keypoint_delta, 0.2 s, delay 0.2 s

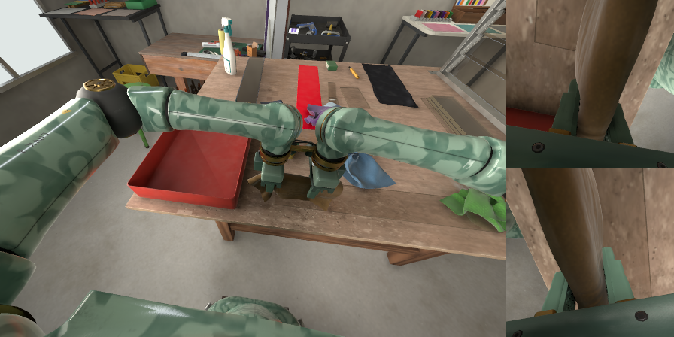R 163 414 252, -1 100 0, 14 0 99, 26. L 49 415 268, 0 100 1, -14 1 -99, 19. Base. Head 8 52. Camera 490, 0 79 62, 100 0 0

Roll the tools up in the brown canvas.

R499499503504499510500499490 L500498500502499508499499490 B500500500
